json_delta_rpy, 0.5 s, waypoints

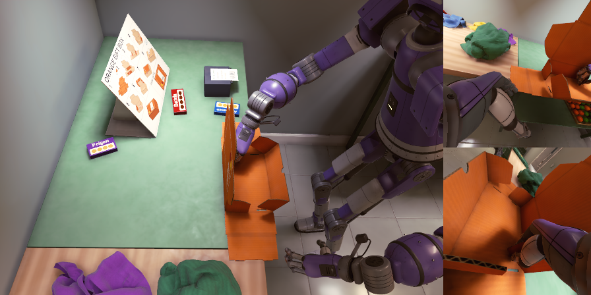R 532 -10 820, 24 -10 -97, 47 88 2, 0, tips 15 40 123, 19 52 125, 4 49 122, -12 47 120. L 382 355 841, 1 -73 -69, -98 -15 14, 83, tips 15 3 124, 21 -96 125, 4 -95 125, -12 -96 122. Base. Camera 729 719 1773, -12 -63 -77, -99 12 6

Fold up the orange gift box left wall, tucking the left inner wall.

{"right": {"position": {"x": -5.1, "y": -3.5, "z": -21.2}, "rotation": {"roll": 0.0, "pitch": 2.3, "yaw": -0.1}, "thumb": {"thumb_x": 5.4, "thumb_y": 34.2, "thumb_z": -19.3}, "index": {"index_x": 0.1, "index_y": -20.7, "index_z": -10.4}, "middle": {"middle_x": 1.0, "middle_y": -8.8, "middle_z": -2.4}, "ring": {"ring_x": -0.3, "ring_y": -0.3, "ring_z": -0.1}}, "left": {"position": {"x": 7.2, "y": 4.0, "z": -47.8}, "rotation": {"roll": -0.1, "pitch": 0.0, "yaw": 0.0}, "thumb": {"thumb_x": 0.2, "thumb_y": -0.8, "thumb_z": -0.3}, "index": {"index_x": -0.1, "index_y": 0.6, "index_z": -0.4}, "middle": {"middle_x": 0.0, "middle_y": -0.2, "middle_z": 0.0}, "ring": {"ring_x": 0.1, "ring_y": -0.5, "ring_z": 0.0}}, "base": {"forward": 0.1, "left": -0.1, "turn_left": 0.0}}
